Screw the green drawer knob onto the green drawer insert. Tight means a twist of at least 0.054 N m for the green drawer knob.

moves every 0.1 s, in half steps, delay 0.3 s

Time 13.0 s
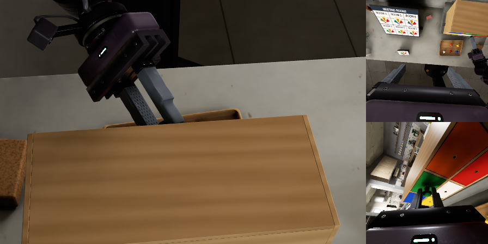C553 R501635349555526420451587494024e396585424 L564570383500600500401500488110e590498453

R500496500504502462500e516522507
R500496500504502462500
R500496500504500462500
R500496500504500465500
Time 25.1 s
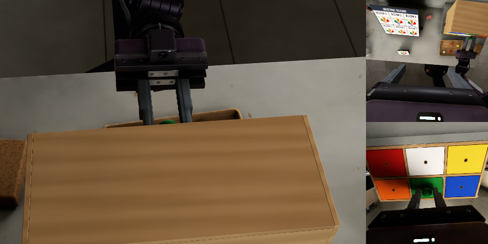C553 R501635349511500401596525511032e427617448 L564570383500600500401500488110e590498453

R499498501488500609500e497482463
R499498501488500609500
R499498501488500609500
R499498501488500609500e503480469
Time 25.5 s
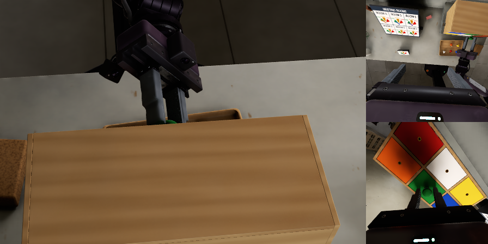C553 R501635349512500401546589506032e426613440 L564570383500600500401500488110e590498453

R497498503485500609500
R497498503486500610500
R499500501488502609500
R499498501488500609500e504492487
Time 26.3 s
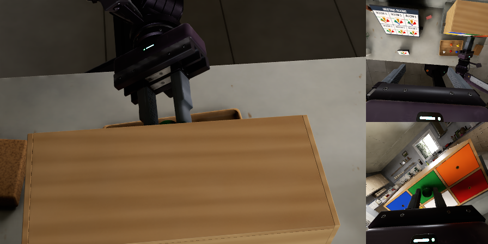C553 R501635349511500401407536489032e426607431 L564570383500600500401500488110e590498453

R499498501489500585496
R499498501495500540500
hold
R497498503500500500500
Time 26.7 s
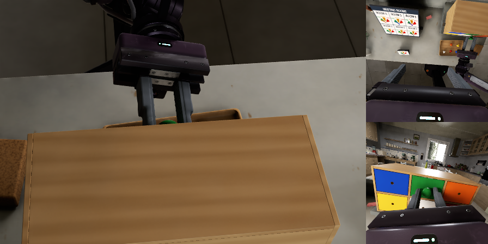C553 R501635349511500401409461490032e426605428 L564570383500600500401500488110e590498453

R497498503500500500496
hold
R499498501500500500496
hold
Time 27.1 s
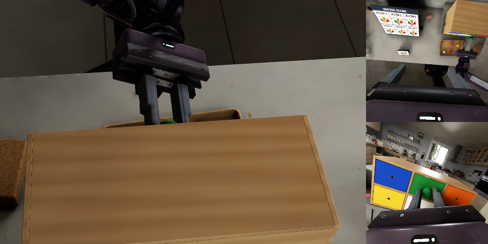C553 R501635349511500401410457490025e426605427 L564570383500600500401500488110e590498453

R499498501503500475500
R499498501508500429500e497508511
R499498501511500398500
R497498500511500392500
R497498500512500391500e497516523
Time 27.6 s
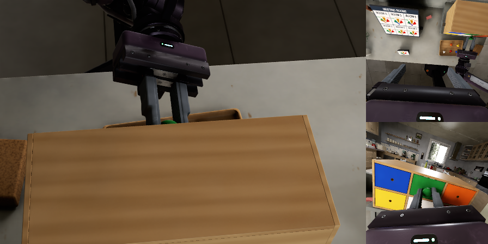C553 R501635349511500401403481489024e426606429 L564570383500600500401500488110e590498453

R499498499512500391500
R499498499512500391500
R499498499511500390500
R499498499511500390500e506514525
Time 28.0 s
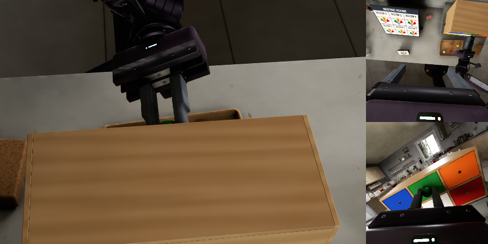C553 R501635349511500401420559491024e426610434 L564570383500600500401500488110e590498453

R499498499514500390500
R499498499514500390500
R499498499512500391500
R499498499512500391500e510514527
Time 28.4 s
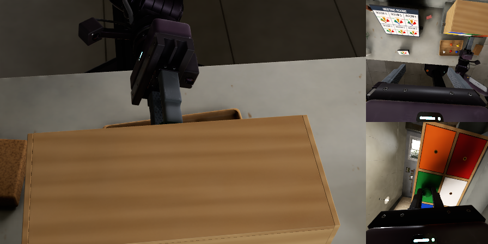C553 R501635349512500401491600499024e426613441 L564570383500600500401500488110e590498453

R499498499512500391500
R499498499512500391500
R499498499514500390500e514512531
R499498499514500390500
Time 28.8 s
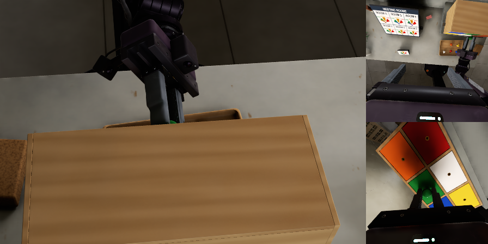C553 R501635348511500401568573508024e428617448 L564570383500600500401500488110e590498453

R499498499511500390500
R499498499511500390500
R499498499514500390500e521508532
R499498499514500390500
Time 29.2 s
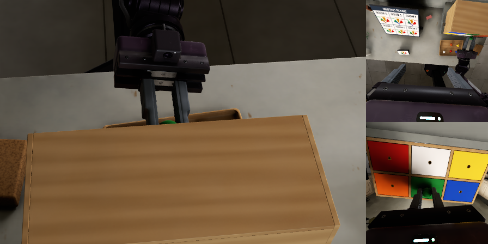C553 R501635348511500401599498511024e431620457 L564570383500600500401500488110e590498453

R499498499512500391500
R499498499512500391500e530504532
R499498499512500391500
R499498499512500391500
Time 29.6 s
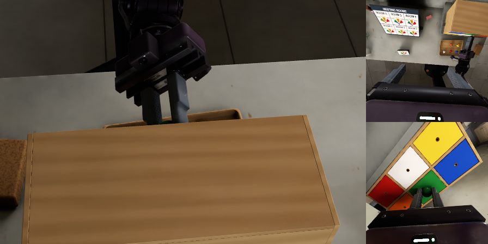C553 R501635348511500401564424507024e437622465 L564570383500600500401500488110e590498453

R499498499511500390500e537498531
R499498499512500388500
R499498499514500390500e527496518
R499498499512500391500e511498503
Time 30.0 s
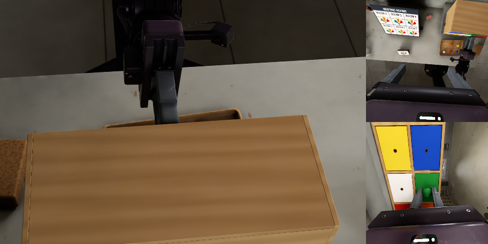C553 R501635348512500401486401499024e444622473 L564570383500600500401500488110e590498453

R499498499512500391500e504500496
R499498499510500417500e506498497
R499498499504500459500
hold
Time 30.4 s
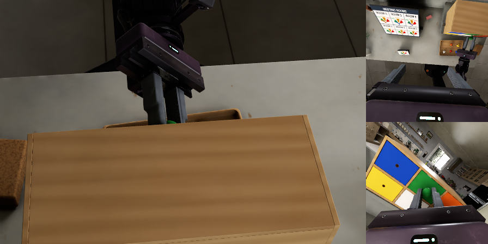C553 R501635348512500401418444490024e447622476 L564570383500600500401500488110e590498453

hold
R499498499500500503514
R499498499500500503508
hold
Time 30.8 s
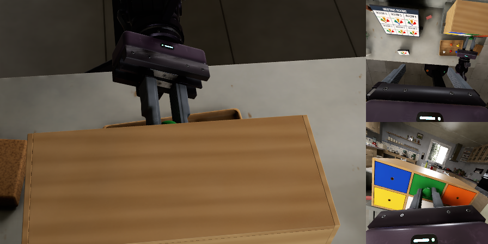C553 R501635348512500401409460489024e448621477 L564570383500600500401500488110e590498453

hold
R497498500500500500500
R499498501500500500500
R499498504500500508500
R500498506495500548500
R499498504489500588500e467504465
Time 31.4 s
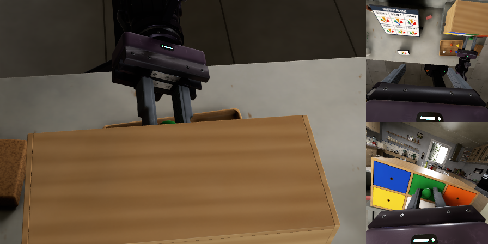C553 R501635348512500401409460489032e447621477 L564570383500600500401500488110e590498453

R496498501488500606500
R496498501488500609500
R500498503488500609500e469500458
R499498504488500609500
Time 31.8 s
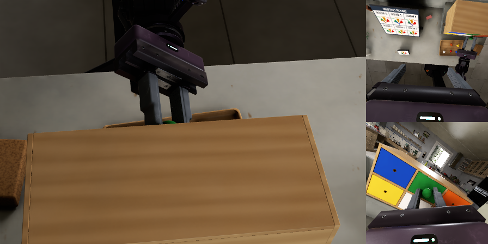C553 R501635348511500401436424493032e442622471 L564570383500600500401500488110e590498453

R497498503488500609500
R497498503488500609500e477492458
R497498503488500609500
R499498501488500609500
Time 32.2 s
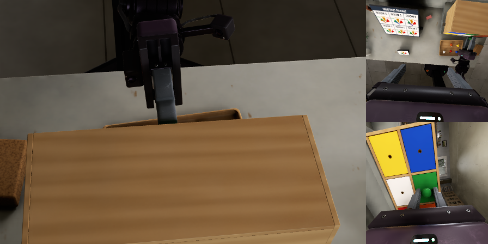C553 R501635348511500401514401501032e435622463 L564570383500600500401500488110e590498453

R499500501488500609500e484488456
R499500501488500609500
R499498501488500609500
R499496501488500609500e491484460
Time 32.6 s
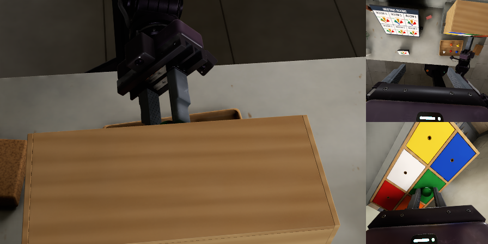C553 R501635349512500401583444509032e430619455 L564570383500600500401500488110e590498453

R497498503488500609500
R497498503488500609500
R499500501488500609500e494482463
R499498501486500608500
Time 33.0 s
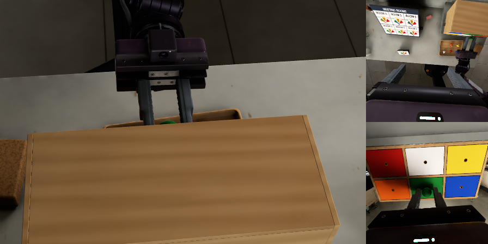C553 R501635348511500401596525511032e427616447 L564570383500600500401500488110e590498453

R499498501486500608500
R499498501486500610500e498482467
R497498503486500610500
R497498503488502609500
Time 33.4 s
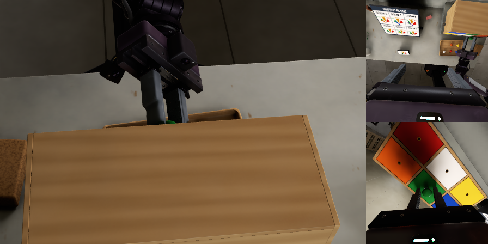C553 R501635349512500401546589505032e426613440 L564570383500600500401500488110e590498453

R499498501488502609500e506480469
R499496501488500609500
R497498500488500609500e501490484
R499498501488500609500
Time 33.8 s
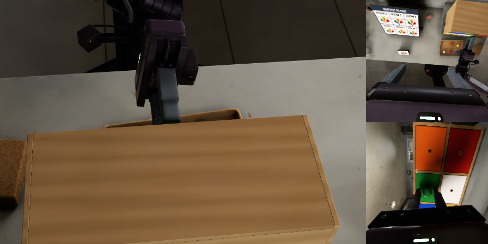C553 R501635349511500401465593496032e426609433 L564570383500600500401500488110e590498453

R499498504488500609500e503498497
R500498503488500609500
R500500503488500609500
R499496501488500600496
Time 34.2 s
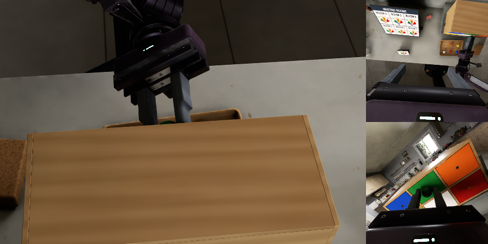C553 R501635348511500401407536489032e426607430 L564570383500600500401500488110e590498453

R497498503492500562500
R497498503497500523500
R497498503
R499498501500500500496
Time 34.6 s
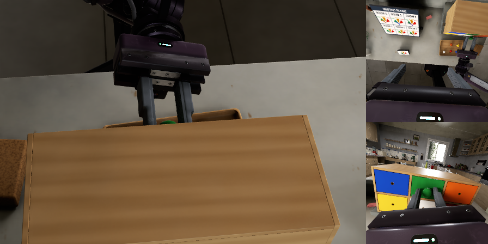C553 R501635348511500401409461490032e427605427 L564570383500600500401500488110e590498453

R499498501
R499498501501500499496
hold
R499498501500500492500
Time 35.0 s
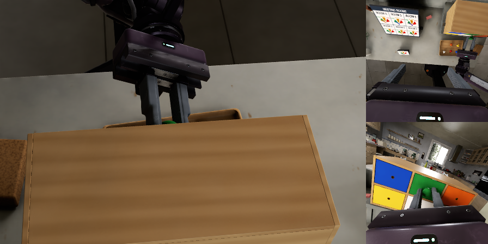C553 R501635349511500401411456490025e427604427 L564570383500600500401500488110e590498453

R497498500504500453500
R497498500509500411506e497512514
R497498500512500394500
R499498499512500391500
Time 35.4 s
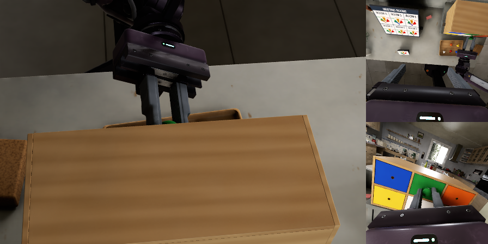C553 R501635349511500401408463490024e426605428 L564570383500600500401500488110e590498453

R499498499511500390500
R499498499512500391500e504516524
R499498499512500391500
R500498497512500391500
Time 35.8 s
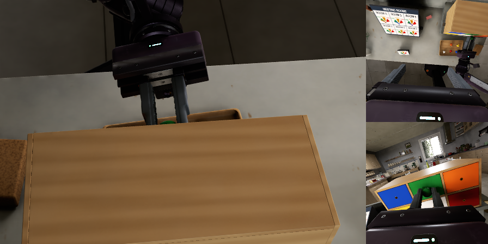C553 R501635348512500401410542489024e425610434 L564570383500600500401500488110e590498453

R500498497512500391500e507516524
R500498497514500390500
R500498497514500390500
R500498497512500391500
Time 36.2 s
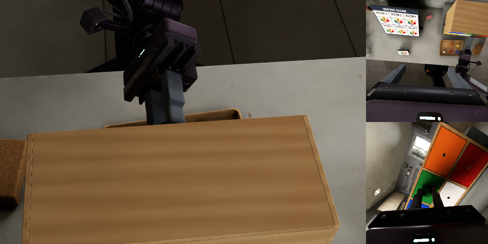C553 R501635348512500401470595496024e426613440 L564570383500600500401500488110e590498453

R500496497511500390500e513512527
R499496499514500390500
R499496499514500390500
R499496499511500390500
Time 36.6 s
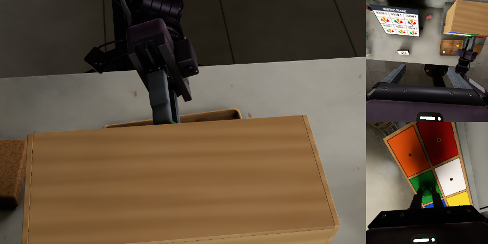C553 R501635348512500401551586506024e428617447 L564570383500600500401500488110e590498453

R499496499511500390500e521510530
R499496499512500391500
R499496499512500391500
R499496499512500388500
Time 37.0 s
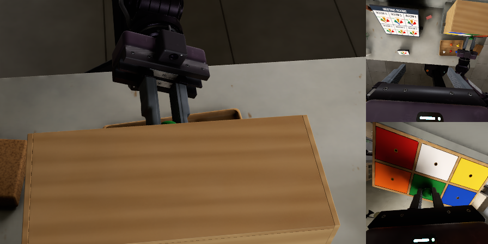C553 R501635348512500401598519511024e431620455 L564570383500600500401500488110e590498453

R499496499512500388500e528506531
R497496497512500391500
R497496497512500391500
R497496497512500391500e536502532
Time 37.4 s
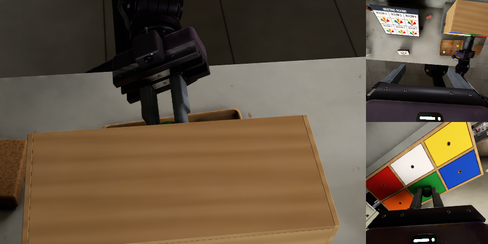C553 R501635348512500401578439509024e436622464 L564570383500600500401500488110e590498453

R497496497512502391500
R497498497512502388500
R497498497512500388500e533496521
R497498497512500391500e510498501
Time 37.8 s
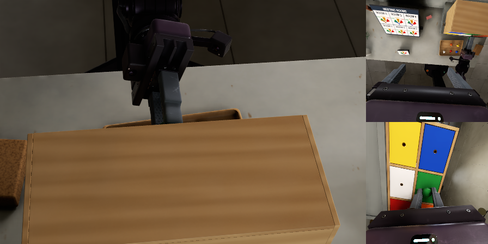C553 R501635348512500401508400501024e443622473 L564570383500600500401500488110e590498453

R497498497512500391500e506500497
R497498497511500398500e503500494
R499498499507500436500e500500492
hold
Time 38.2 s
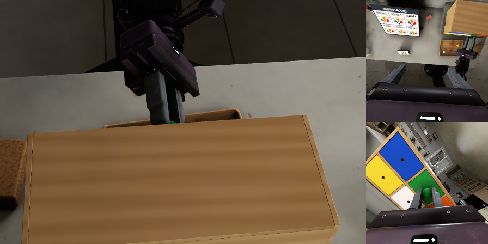C553 R501635348512500401431428492024e447622476 L564570383500600500401500488110e590498453

R499498499500502497500
hold
hold
R497498497501500501515
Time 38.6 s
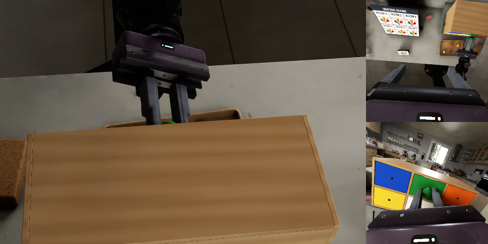C553 R501635348512500401409460489024e447622476 L564570383500600500401500488110e590498453

R497498497501500501508
hold
hold
R500498503499500507496
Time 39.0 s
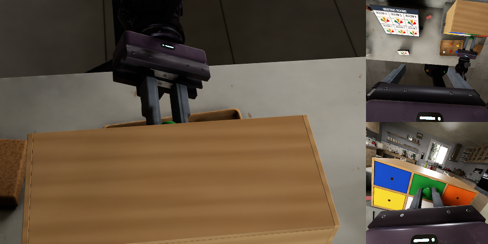C553 R501635348511500401409460489024e447622476 L564570383500600500401500488110e590498453

R500498506493500547500
R499498504491500589500e467504465
R497498503488500606500
R497498503488500609500
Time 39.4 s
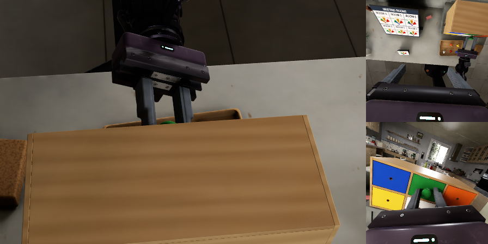C553 R501635348511500401412454490032e445622475 L564570383500600500401500488110e590498453

R497500503488500609500e469496458
R499498504488500609500
R497498503488500609500
R499498504488500609500e476492456
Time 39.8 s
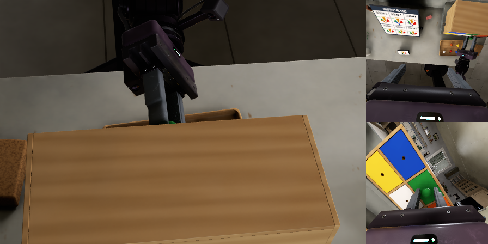C553 R501635348511500401472404497034e437622466 L564570383500600500401500488110e590498453

R497498503488500609497
R497500500488500609500
R499500501488500609500e487488459
R499498501488500609500
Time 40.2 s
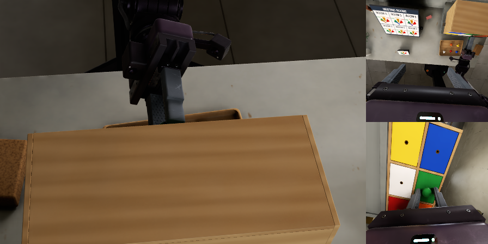C553 R501635348512500401553415506034e431620458 L564570383500600500401500488110e590498453

R497498503488502609500
R497498503488502609500e491484460
R499498501488500609500
R497498500488500609500
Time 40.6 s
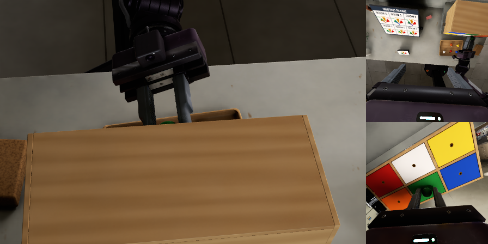C553 R501635348512500401598483511031e428618450 L564570383500600500401500488110e590498453

R499498501488500609500
R499498501488500609500e497480463
R497498503488500609500
R497498503486500610500
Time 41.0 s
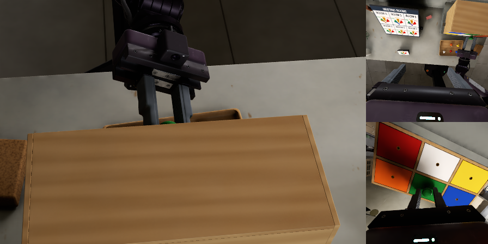C553 R501635348511500401578562509031e426614442 L564570383500600500401500488110e590498453

R499498501488500609500e503482469
R499498501488500609500
R499498501488500609500
R499498501488500609500
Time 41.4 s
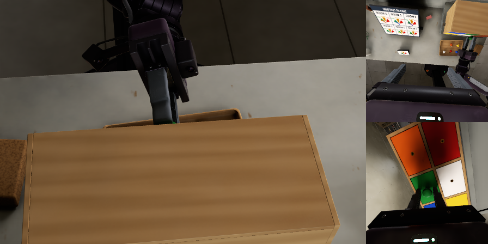C553 R501635348512500401505600501031e425610435 L564570383500600500401500488110e590498453

R499498501488500609500
R497498503485500609500e506496494
R500498503486500610500
R500498503488500609500
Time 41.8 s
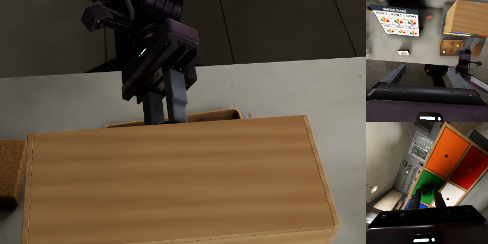C553 R501635348512500401430571492031e426606430 L564570383500600500401500488110e590498453

R499496501488500609500
R497498503489500602496
R497498503492500562500
R497498503496500521500
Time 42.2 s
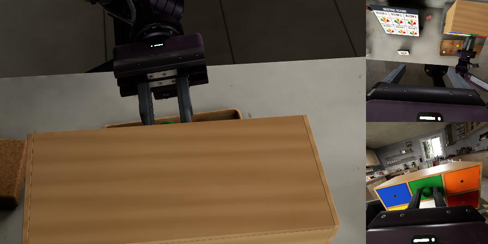C553 R501635348512500401401494488031e426604428 L564570383500600500401500488110e590498453

hold
R499498501500500500496
hold
R497498500500500500496
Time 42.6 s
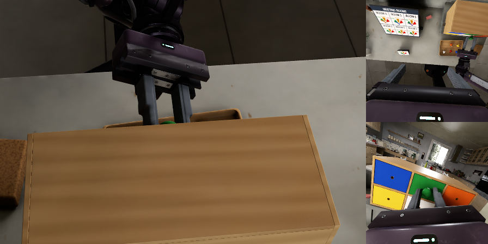C553 R501635348511500401410457490027e427603426 L564570383500600500401500488110e590498453

hold
R497498500500500492500
R497498500505500452500
R497498500511500412500
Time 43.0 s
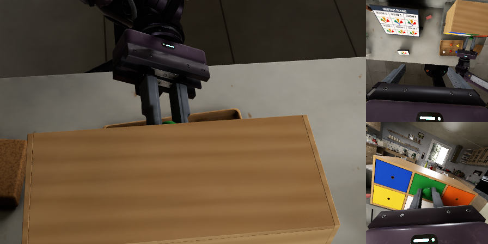C553 R501635348512500401411457490024e427603426 L564570383500600500401500488110e590498453

R497498500512500394500e499518521
R499498499512500391500
R499498499512500391500
R499498499512500388500
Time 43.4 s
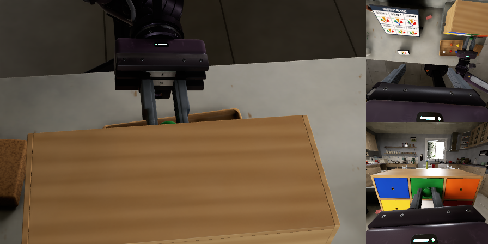C553 R501635348512500401401511488024e426606430 L564570383500600500401500488110e590498453

R499498499512502388500e506518523
R500498497512500391500
R500498497512500391500
R500498497514500390500
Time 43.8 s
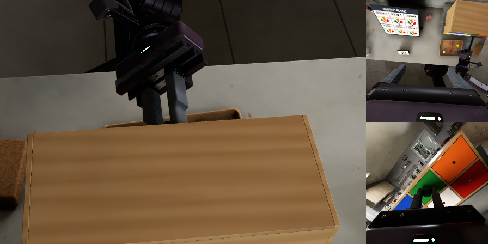C553 R501635348511500401443582493024e426611436 L564570383500600500401500488110e590498453

R500498497514500390500e507514527
R500498497512500391500
R499496499512500391500
R499496499512500388500
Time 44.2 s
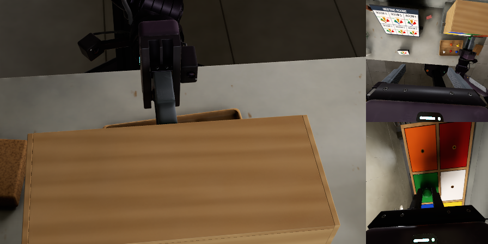C553 R501635348511500401522597503024e426615443 L564570383500600500401500488110e590498453

R499496499511500390500e514512528
R499496499512500391500
R499496499512500391500
R499496499512500388500
